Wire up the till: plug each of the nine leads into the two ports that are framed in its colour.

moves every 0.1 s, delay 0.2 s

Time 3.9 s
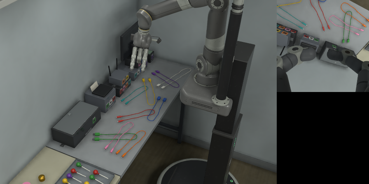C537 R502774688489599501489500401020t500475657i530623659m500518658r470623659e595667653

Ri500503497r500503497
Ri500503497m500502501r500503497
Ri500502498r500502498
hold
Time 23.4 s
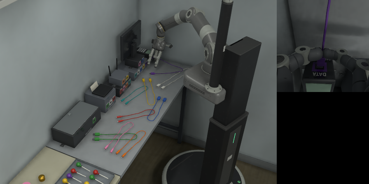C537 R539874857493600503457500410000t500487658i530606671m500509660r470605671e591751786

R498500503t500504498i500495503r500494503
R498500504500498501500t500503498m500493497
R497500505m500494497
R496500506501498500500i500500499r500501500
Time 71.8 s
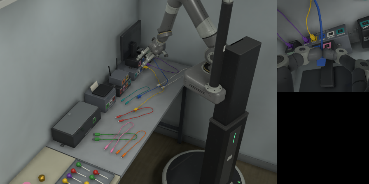C537 R526835792475591533421501438000t500487658i530608670m500508661r470607669e561686724

R501551524493480493500e475551536
R497547519495483494500e475550525
R493539515497488496500e481542518
R492530512498493497500e487533513
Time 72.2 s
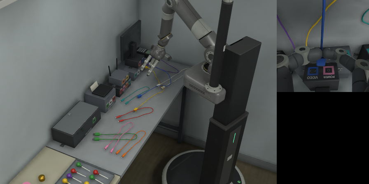C537 R529858803476596513445498416000t500487658i530608670m500508661r470607669e551707743

R493520509e492522508
R494512504501499500500
R496505502
R498501500i500498501m500495497r500498501
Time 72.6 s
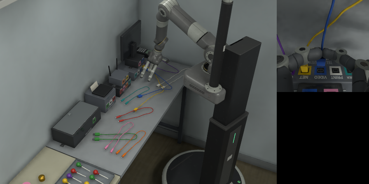C537 R526873808480598506456497410000t500487658i530608670m500508661r470607669e544722749

Rt500503499r500499501
Ri500499500
Ri500501500
R499500501m500496497
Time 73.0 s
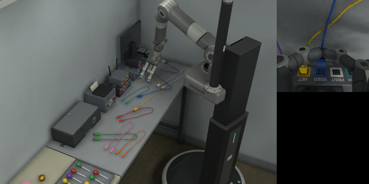C537 R524874808480598507457498410000t500487658i530606670m500508661r470606670e544724750

R497500502r500501500
R495500503
R493500503500499500500i500501499
R492500504
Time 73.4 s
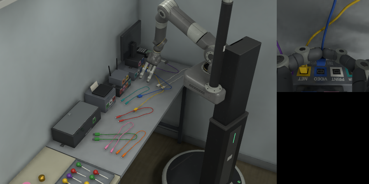C537 R524874809480598507457498410000t500487658i530608670m500508661r470607670e544724750

R491499504r500500499
R492499504i500499500
R494500502
R495500502
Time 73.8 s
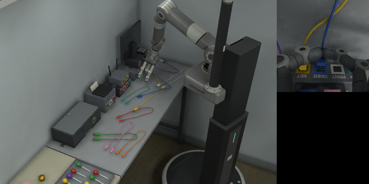C537 R520874810479598507457498410000t500487658i530608669m500508661r470607670e542726749

R495500503
R496500502r500500501
R497500501
R497499502t500503498i500499501m500494497r500498501
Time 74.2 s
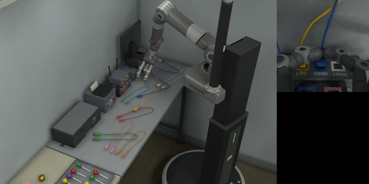C537 R518874811480598507458498410000t500487658i530607670m500508661r470608669e541727748

R496499501i500497502r500496502
Rt500504498i500494504m500493496r500495503
Ri500492504m500492496r500492504
Rt500505497m500491495
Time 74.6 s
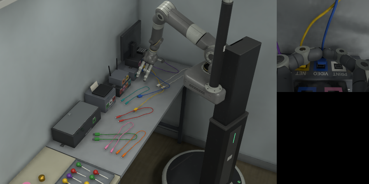C537 R518874811480598507457498410000t500487658i530606671m500508661r470606671e541727748

Ri500495502r500494503
Ri500496502r500496502
hold
hold
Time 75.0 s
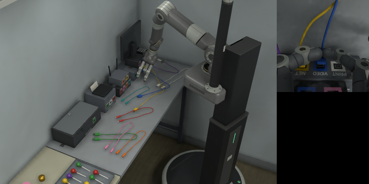C537 R518874811480598507457498410000t500487658i530598675m500508661r470598675e541727748

R499500501
R501500500
R502499499
R503499498r500499500
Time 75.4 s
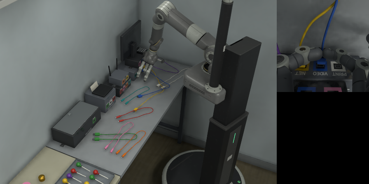C537 R518874811480598507457498410000t500487658i530595676m500508661r470596676e541727748

R503500498t500503498m500493496
Rt500502499i500503498m500495498r500503499
Ri500507497r500507497
Ri500509496r500509496
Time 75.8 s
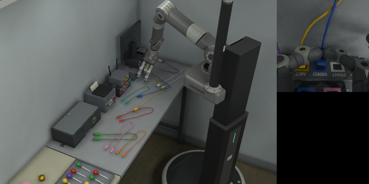C537 R519874811479598507457498410000t500487658i530595676m500508661r470595676e541726749

Ri500508496r500507496
R500500500503500500500r500505497
R500500501505501500500i500503498r500503498
R500499501505502500500r500502499
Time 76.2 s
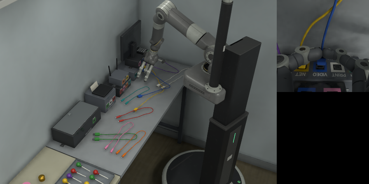C537 R519874811479598507457498410000t500487658i530604672m500508661r470603672e541726749

R499499501505502500500r500502499
R496500502
R495500502
R496500502
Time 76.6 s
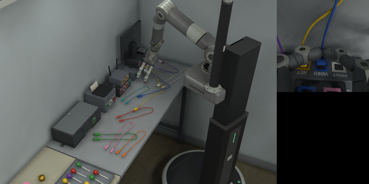C537 R519874811480597515455504411000t500487658i530606670m500508661r470607670e541725747

R496499502t500503498m500495497
Ri500499501m500494497r500498501
Rt500504498i500496502m500493496r500495503
R497500501i500494503r500493504
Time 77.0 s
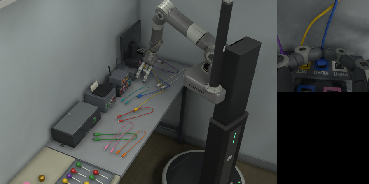C537 R518874812480597515455505411000t500487658i530606670m500508661r470607670e540725747

Rt500505497i500494503m500492495r500493504
Ri500493503r500494503
R496499501499499498500i500494503m500493496r500495502
R495500502498498496500t500504498
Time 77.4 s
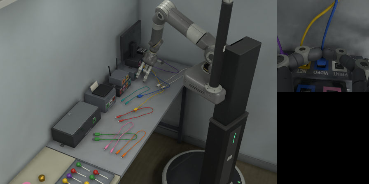C537 R517874812480597515455505411000t500487658i530601673m500508661r470601674e540725747

R492500503497497494500i500500501m500494497r500499500
R490499504497497493500t500503498i500503499r500503499
R488498504498498495500i500505498m500495497r500505498
R487497505i500505497r500506497
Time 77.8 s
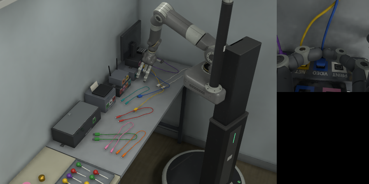C537 R517874812485598512458505409000t500487658i530596676m500508661r470596676e537729744

R486497504500499500500i500505497r500505497
R485498504i500504497
Ri500504498r500503498
R488499502
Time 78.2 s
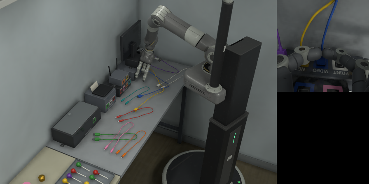C537 R515874813489599510459505409000t500486658i530602673m500508661r470602673e534732741

Ri500502499r500503499
Ri500501499r500502499
hold
R487499502i500501499r500501499
hold
R488500502
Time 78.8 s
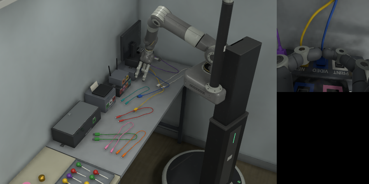C537 R515874813490599510459505409000t500486658i530607670m500508661r470607670e533732741

R491500501
R495500500
R499500499
R500500499
R500500500i500501500
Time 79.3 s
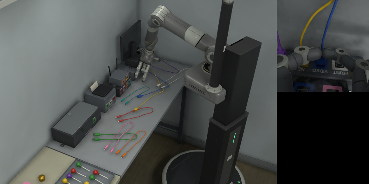C537 R515874813489599510459505409000t500486658i530607670m500508661r470608669e534732741

R500500500t500502498i500505497m500498498r500505497
Rt500499499i500512492m500504499r500511492
Rt500497499i500515489m500507499r500514490
Rt500497500i500512490m500507500r500511491
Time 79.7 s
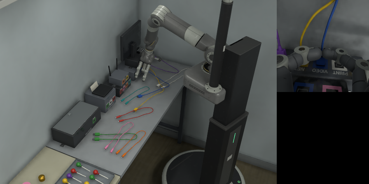C537 R515874813489599510460505408000t500486658i530610668m500508660r470610668e534731742

Rt500497500r500507494
Rt500497500
Rt500499500
hold
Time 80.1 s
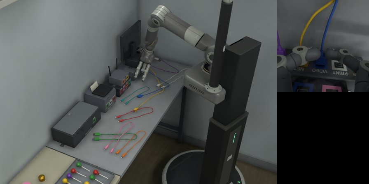C537 R515874813489599510460505408009t500483658i530624658m500515660r470623658e534731741

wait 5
R501498500
R502494499
R504488497500499500500
R509484496500498499500t500496500m500505500
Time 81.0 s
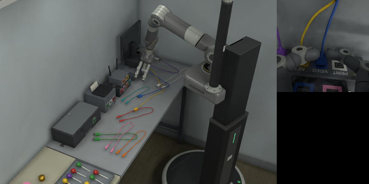C537 R516873813489599510460505408010t500482658i530624657m500515660r470624657e534731741

R519482494499493499500t500493500m500507500
R530484491498486499500
R541489491497479498500
R549495489496474496500
